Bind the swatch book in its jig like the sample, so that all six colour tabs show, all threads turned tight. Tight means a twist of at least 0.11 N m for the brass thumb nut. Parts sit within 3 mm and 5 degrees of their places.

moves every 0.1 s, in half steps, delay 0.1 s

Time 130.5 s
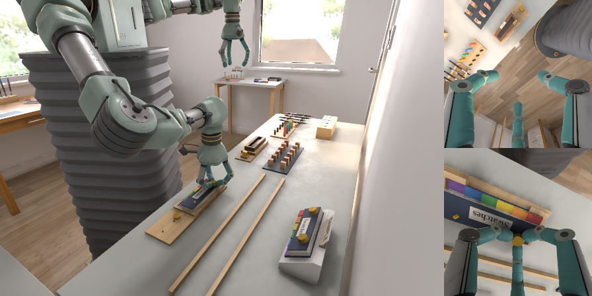C525 R488606414500600500559500581019t500482631i514509632m484508632e452533355 L508525519500600500429500430075t500546646i539477646m461477646e476463581

R499496499501366499500
R500496500500360500500e547450496
R500498500500358500500
R499498499500358500500
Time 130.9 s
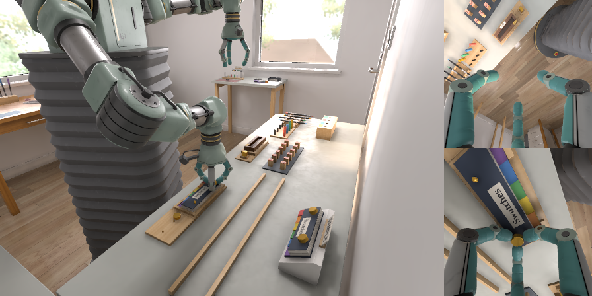C525 R488606414500600500492500600021t500481631i515509632m483508632e457527354 L508525519500600500429500430075t500546646i539477646m461477646e476463581

R499498499500358500500i502501500m499501500
R499496499500358500500t500499501
R499496499501358501500m499502500e544448510
R499496499501358501500i501501501
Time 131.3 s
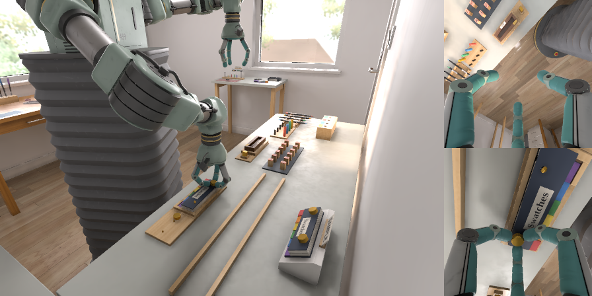C525 R488606414500600500420500560022t500481631i517509632m483509632e464519354 L508525519500600500429500430075t500546646i539477646m461477646e476463581

R499498499501358501500
R499498499500358500500m500500501
R499498499501356499500e541450524
R499496499501358499500
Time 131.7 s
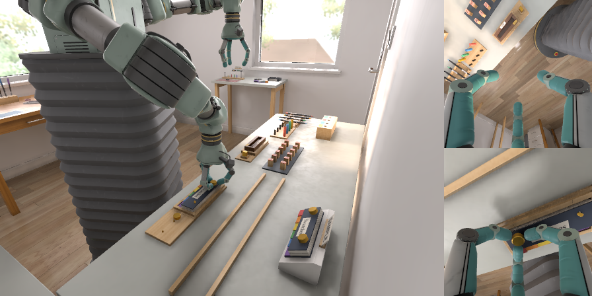C525 R488606414500600500402500480024t500480632i518510633m483510632e471511356 L508525519500600500429500430075t500546646i539477646m461477646e476463581

R497496500501358501500
R497496500500358500500
R499498499500358500500e541450541
R499498499500358500500
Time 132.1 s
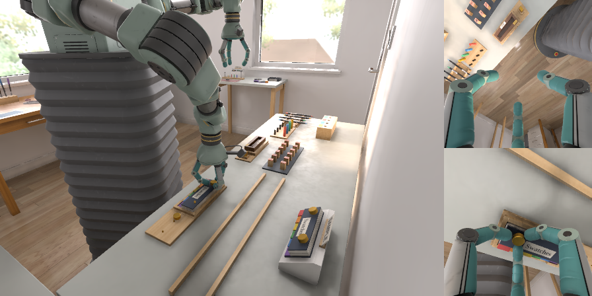C525 R488606414500600500450500414024t500480632i518510633m483510633e478502361 L508525519500600500429500430075t500546646i539477646m461477646e476463582

R497498497500360500500e528464534
R497496497500362500500e514480517
R496498499501364501500e506492509
R499498499501364501500e501498501
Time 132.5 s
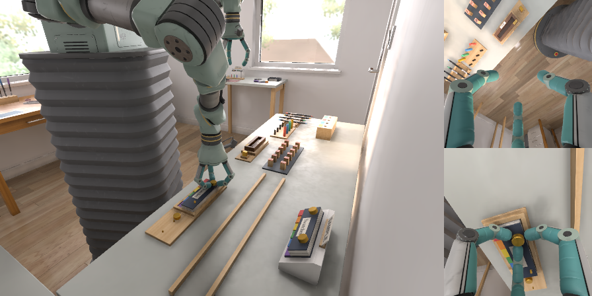C525 R488606414500600500530500405024t500480632i518510633m483510633e483495367 L509525519500600500429500430075t500546646i539477646m461477646e476463582

R499498499500364500500e499504499
R499498499500364500500e499504499
R497498500500364500500e501502504
R497496500500364500500e503498506
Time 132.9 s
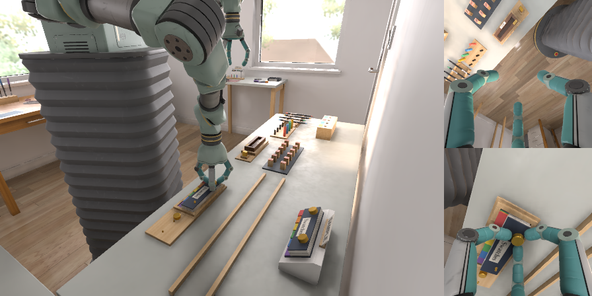C525 R488606414500600500590500456024t500480632i518510633m483510633e483495367 L508525519500600500429500430075t500546646i539477646m461477646e476463582

R499498499500364500500e501498501
R499498499500364500500e501498501
R499498499501362501500
R497498500501360501500
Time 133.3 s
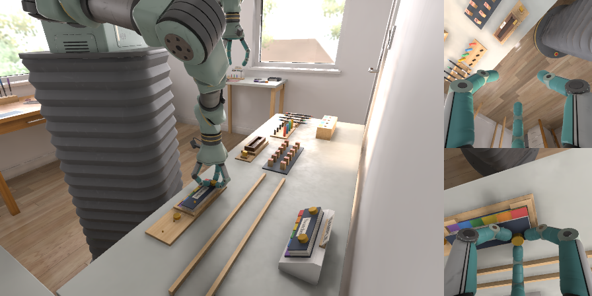C525 R488606414500600500594500534024t500480632i518510633m483510633e483495367 L508525519500600500429500430075t500546646i539477646m461477646e476463582

R497496500500372500500
R499498499500398500500e521472538
R499496499500432500500
R497498497500464500500e501500504
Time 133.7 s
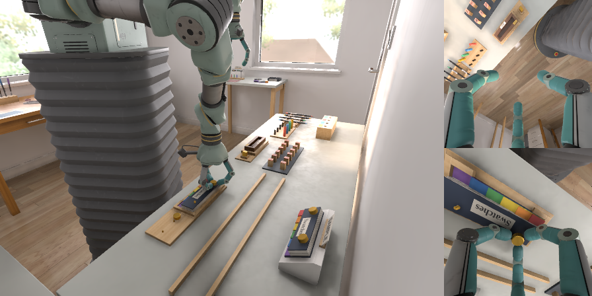C525 R488606414500600500545500589024t500480632i518510633m483510633e487489374 L509525519500600500429500430075t500546646i539477646m461477646e476463582

hold
hold
hold
hold
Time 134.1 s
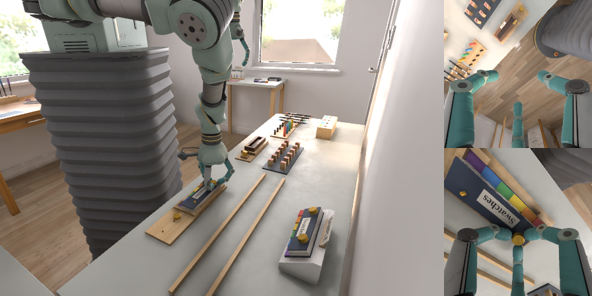C525 R488606414500600500530500595024t500480632i518510633m483510633e487489374 L508525519500600500429500430075t500546646i539477646m461477646e476463581

R497498500500502500500t500505501i496497500m505497500
R497498500500506500500
R497498500500522500500t500505500i496497500
R497500500500544500500t500499500i498499500
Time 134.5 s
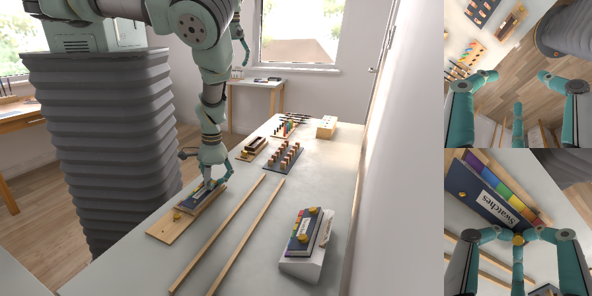C525 R488606414500600500532500595018t500483633i515508633m486508633e487489374 L508525519500600500429500430075t500546646i539477646m461477646e476463582

R497500500501580499500t500502498i497499498m503498497
R497500500501612499500t500504496i494497495m506496495e462556444
R496500499500634500500t500506496i493497495m507496495
R496500499500640500500t500505497i495498497m505497497
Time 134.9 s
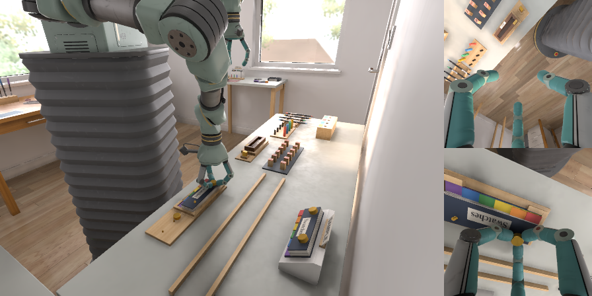C525 R488606414500600500573500569016t500483632i514508632m487508632e484494368 L509525519500600500429500430075t500546646i539477646m461477646e476463582

R496498499500642500500m505496497
R497498500499642499500t500505498i494496497m506495496
R496498501500640500500t500506497i494495496m507494495
R496498501500638500500
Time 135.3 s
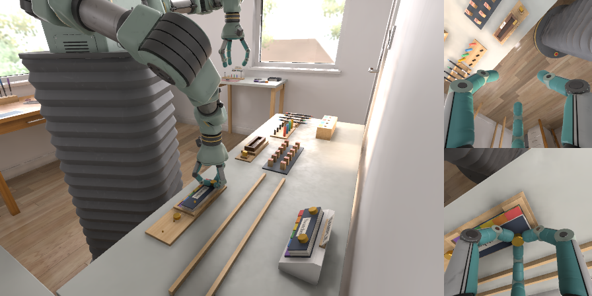C525 R488606414500600500600500491015t500484632i513508632m487508632e477503360 L508525519500600500429500430075t500546646i539477646m461477646e476463582

R497498500500638500500t500505497
R497498500499640499500
R497498500499642499500
R496498501499642499500
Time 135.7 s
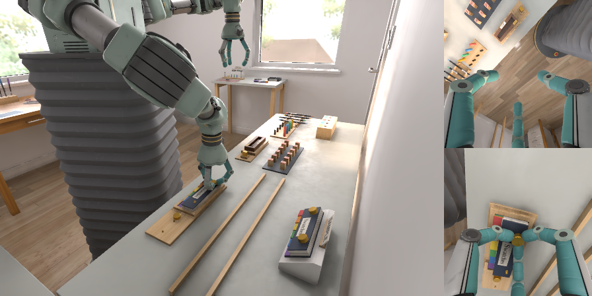C525 R488606414499600500561500421015t500484632i514508632m487508632e470512356 L508525519500600500429500430075t500546646i539477646m461477646e476463582

R496498501500642500500
R499498501500642500500
R499498501499642499500
R499498501499642499500
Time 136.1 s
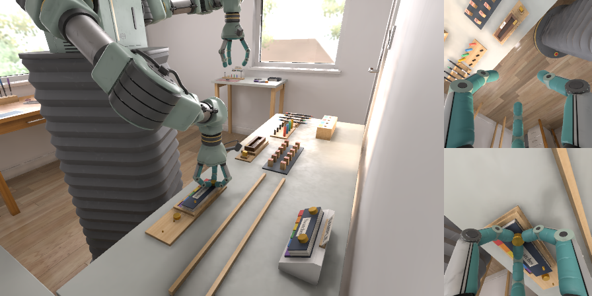C525 R488606414499600500482500402015t500484632i514507632m488508632e464520354 L508525519500600500429500430075t500546646i539477646m461477646e476463582

R497498500499642499500
R497498500500642500500
R497498500500642500500
R497498500500642500500
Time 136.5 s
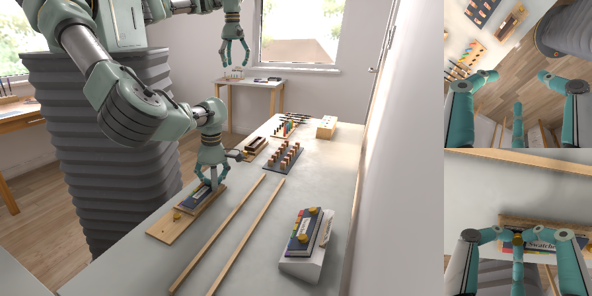C525 R488606414500600500414500448015t500484632i514507632m488507632e457528354 L508525519500600500429500430075t500546646i539477646m461477646e476463582

R497498500497644500500e470538512
R497498500497644500500e483524511
R499498499497642500500m505494496e494510506
R499498499500642500500e500502503
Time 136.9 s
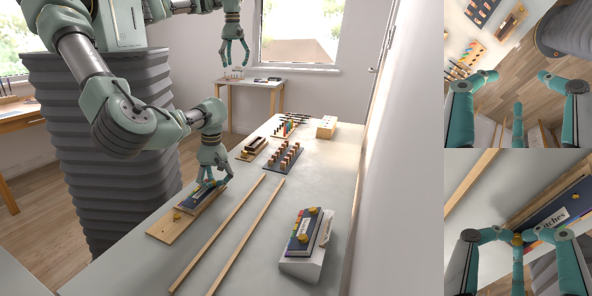C525 R488606414500600500405500530015t500483632i514507632m488507632e451534355 L508525519500600500429500430075t500546646i539477646m461477646e476463581

R499498499500642500500e501500501
R499498499500644500500e501500501
R499498499500644500500e503500503
R497498500500644500500e503500503
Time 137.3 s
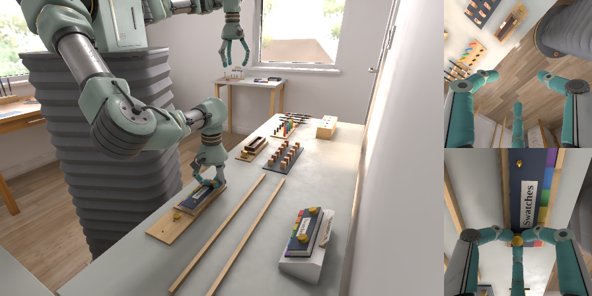C525 R488606414500600500459500591015t500483632i514507632m487507632e451535355 L509525519500600500429500430075t500546646i539477646m461477646e476463581

R496498499500642500500e501500501
R496498499500640500500e503500503
R496498499500620500500e503500503
R496498499500592500500e503500503
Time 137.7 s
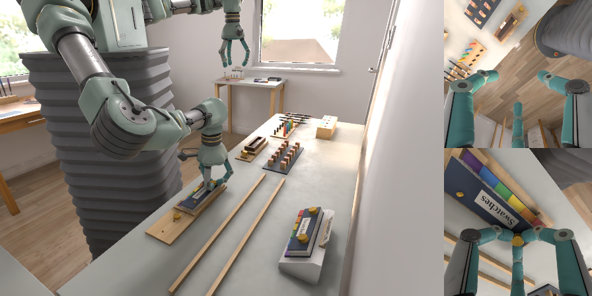C525 R488606414500600500540500592015t500483632i513507632m487507632e451535355 L509525519500600500429500430075t500546646i539477646m461477646e476463581

R496498499500556500500
hold
hold
hold
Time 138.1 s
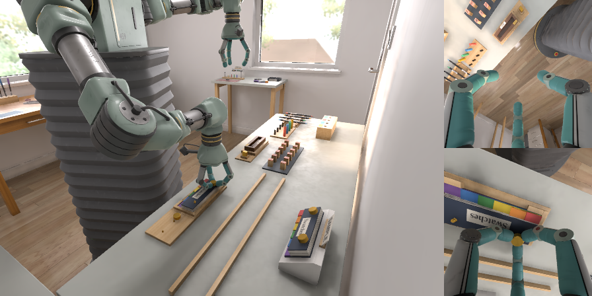C525 R488606414500600500568500574015t500483632i513507632m487507632e451535355 L509525519500600500429500430075t500546646i539477646m461477646e476463581

hold
R494496500500498500500t500503498i497497498m503497498
R494496500500494500500t500501500i499500500m501500500
R496496501500476500500t500499500i501501500m499501500
R497496500500454500500t500497500i502501500m498501500
R497496500500418500500t500496499i503501499m498501499
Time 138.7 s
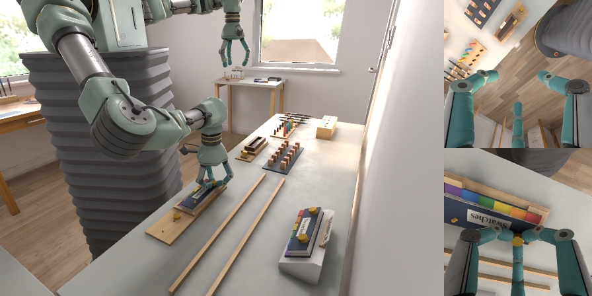C525 R488606414500600500565500576017t500483633i514508632m486508633e451534355 L509525519500600500429500430075t500546646i539477646m461477646e476463582

R497498500500388500500
R499498499500366500500t500499500i502501500
R499498499500360500500e544450496
R500496497500358500500m499501500
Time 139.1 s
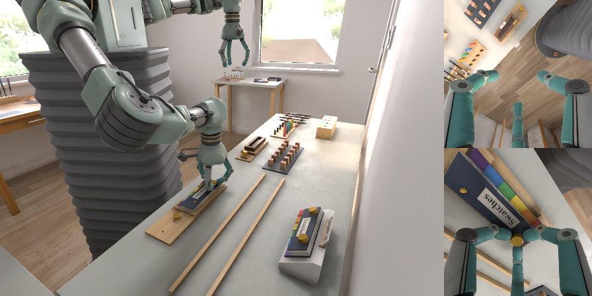C525 R488606414500600500513500599023t500479632i516509632m484509632e456529354 L508525519500600500429500430075t500546646i539477646m461477646e476463581

R499496499501358501500
R499496499501358501500
R499498499503358500500
R499498499501358499500e542450509
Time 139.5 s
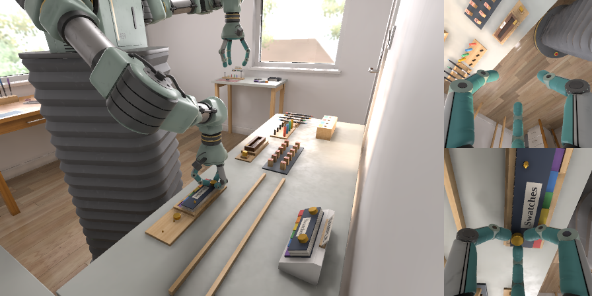C525 R488606414500600500435500576024t500480632i517510632m483510632e463521354 L509525519500600500429500430075t500546646i539477646m461477646e476463581

R499498499501358499500i501501500
R499496499500358500500
R499496499500358500500
R497496500500358500500
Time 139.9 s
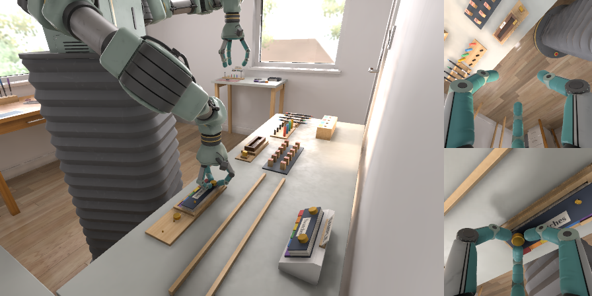C525 R488606414500600500400500501024t500480632i517510632m483510632e470512355 L508525519500600500429500430075t500546646i539477646m461477646e476463581

R497498500500358500500e542450529
R497498500500356500500i500500501
R499498499500356500500
R499496499500358500500
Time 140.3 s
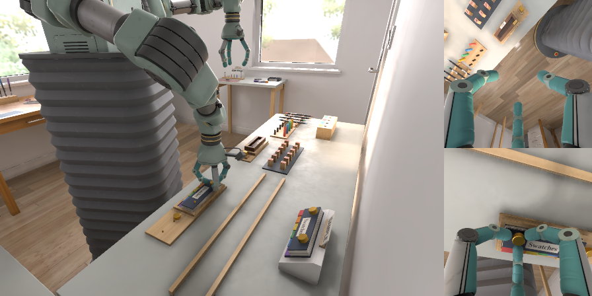C525 R488606414500600500433500426025t500480632i518510632m483510632e477504360 L508525519500600500429500430075t500546646i539477646m461477646e476463582

R499496499501358501500
R499496499501360501500e527464533
R499498499500362500500e515480521
R497498497500364500500e507492510
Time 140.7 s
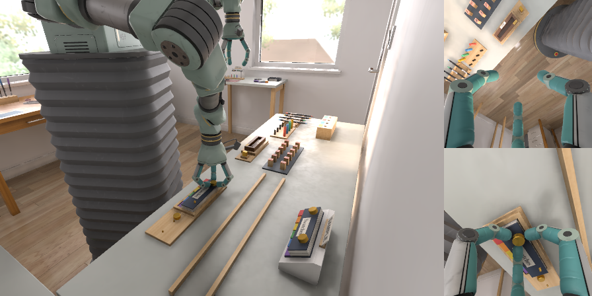C525 R488606414500600500511500401025t500480632i518510633m483510632e482496366 L509525519500600500429500430075t500546646i539477646m461477646e476463582

R497498497500366500500e501498501
R497498497500366500500e500502500
R497498500500364500500e500500500
R499498499500364500500e500500500
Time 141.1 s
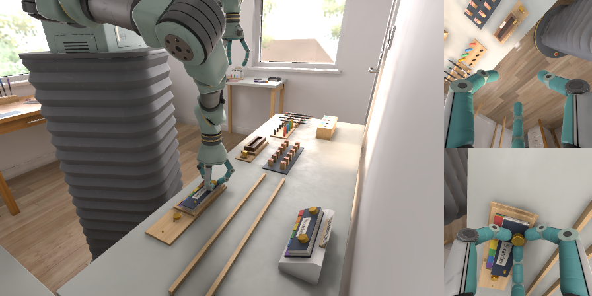C525 R488606414500600500579500438025t500480632i518510633m483510632e483495367 L508525519500600500429500430075t500546646i539477646m461477646e476463582

R497498500500364500500e503498506
R499498499500364500500e501498501
R497498500500364500500e501498501
R497498500501362501500
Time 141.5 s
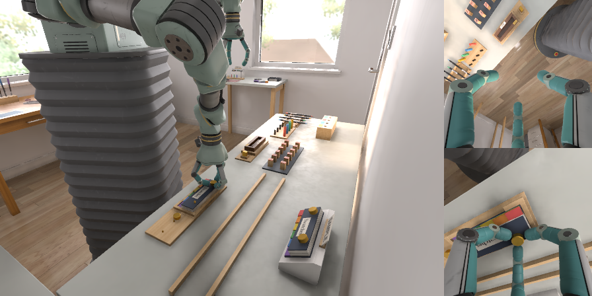C525 R488606414500600500599500514025t500480632i518510633m483510632e483495367 L508525519500600500429500430075t500546646i539477646m461477646e476463582

R497498500501360501500
R499496499500372500500
R499496499500398500500e521472538
R499496499500432500500
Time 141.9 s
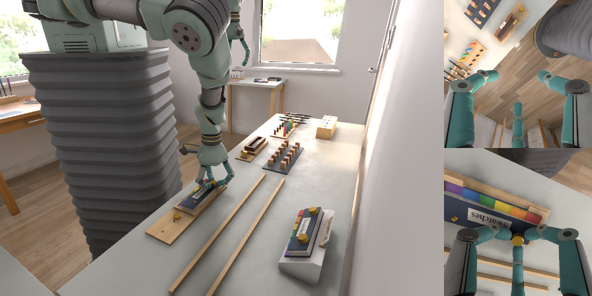C525 R488606414500600500558500581025t500480632i518510633m483510632e486491372 L508525519500600500429500430075t500546646i539477646m461477646e476463582

R497498497500464500500
hold
hold
hold
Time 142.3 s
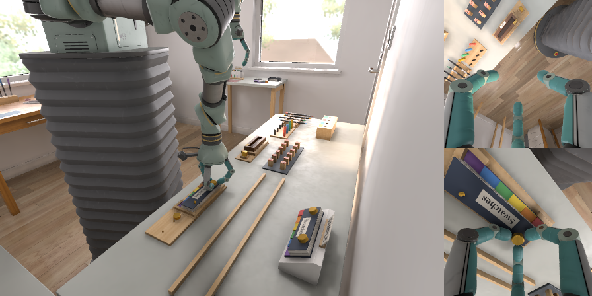C525 R488606414500600500531500595025t500480632i518510633m483510632e488489375 L508525519500600500429500430075t500546646i539477646m461477646e476463582

R497498500
Rt500505500i495497499m504498500
R497498500500502500500i495497499
R497498500500514500500i496497500
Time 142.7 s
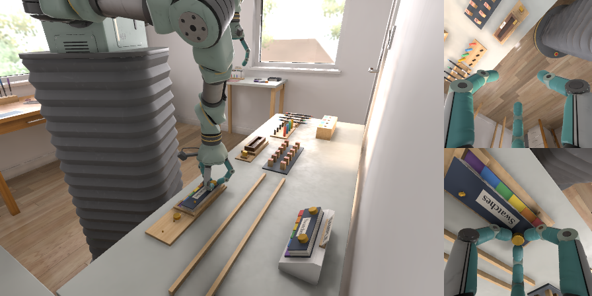C525 R488606414500600500531500595021t500482632i516509633m484509632e488489375 L508525519500600500429500430075t500546646i539477646m461477646e476463582

R497500500500532500500t500499500i500500501m504498500
R497500500500562500500t500501499i498499499m501499499
R497500500500596500500t500503497i495497496m504498497e465552445
R496500499500624500500t500505497i494497495m504497496
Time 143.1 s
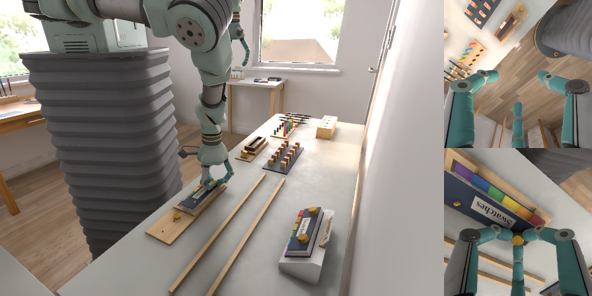C525 R488606414500600500552500586018t500482633i514508633m487508632e487490373 L508525519500600500429500430075t500546646i539477646m461477646e476463582

R496500499500638500500i495497497m504497497e451566436
R496500499499642499500t500505498m504496497
R496498499499642499500i495497497m505495497
R496498499499640499500t500505497i494496496m506495496
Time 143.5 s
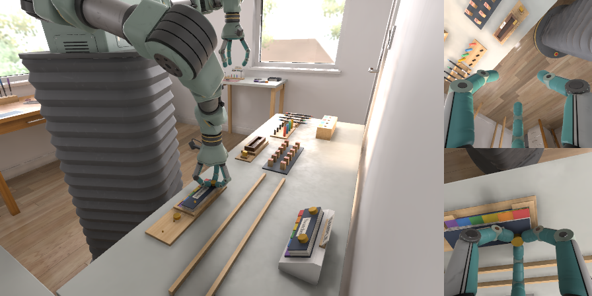C525 R488606414499600500597501522016t500483632i513508632m487508632e479501363 L508525519500600500429500430075t500546646i539477646m461477646e476463582

R496498499501638499500m506494496
R497500500501638499500
R497498500500640500500
R496498501499640499500
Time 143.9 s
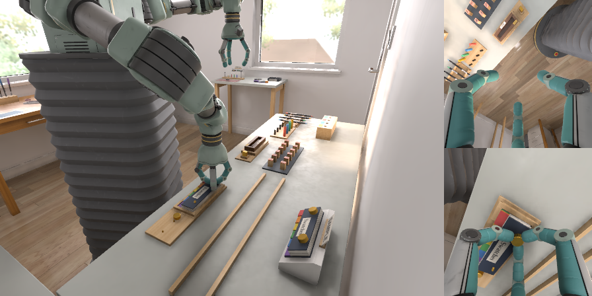C525 R488606414500600500583500444015t500484632i513508632m487508632e473509357 L508525519500600500429500430075t500546646i539477646m461477646e476463582

R496498501499642499500
R496498501499642499500
R496500501500642500500
R496500501500642500500
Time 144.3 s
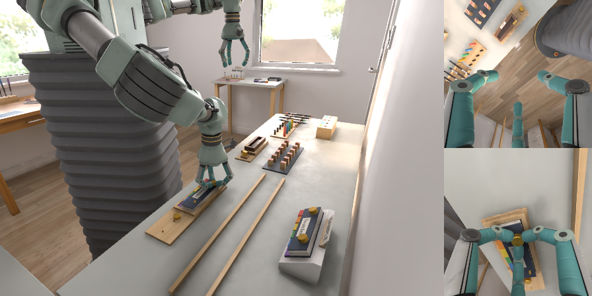C525 R488606414500600500513500401015t500484632i513508632m487508632e466517355 L508525519500600500429500430075t500546646i539477646m461477646e476463582

R497498503500642500500
R497498503499642499500
R497498503499642499500
R497498503499642499500
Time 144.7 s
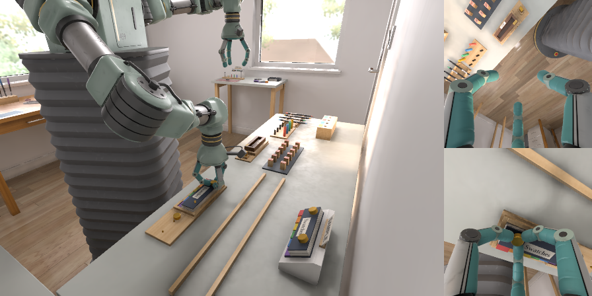C525 R488606414499600500434500425015t500484632i513507632m487508632e459525354 L508525519500600500429500430075t500546646i539477646m461477646e476463582

R497498503499642499500
R499498501499642499500
R499498501499642499500e477528511
R499498501500642500500m505493496e490514507
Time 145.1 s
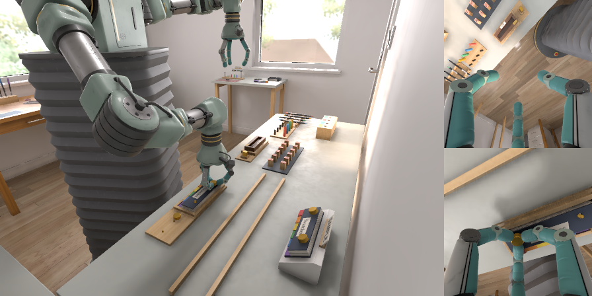C525 R488606414500600500400500499015t500483632i513507632m487508632e453533355 L508525519500600500429500430075t500546646i539477646m461477646e476463581

R499498501500642500500e500502503
R500498500500642500500e503500503
R499498499499642499500e504500501
R499498499499644499500e503500503
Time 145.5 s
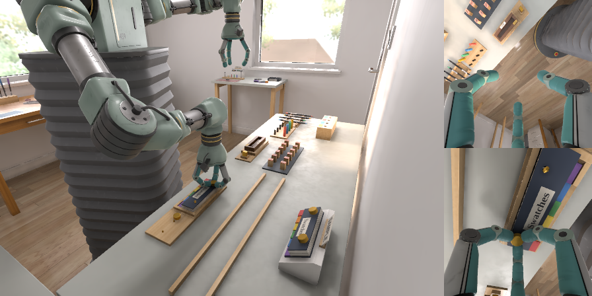C525 R488606414500600500433500574015t500483632i513507632m487507632e451535356 L508525519500600500429500430075t500546646i539477646m461477646e476463581

R499498499500644500500e503500503
R499498499500644500500e501500501
R499498499500642500500e503500503
R496498499500632500500e503500503
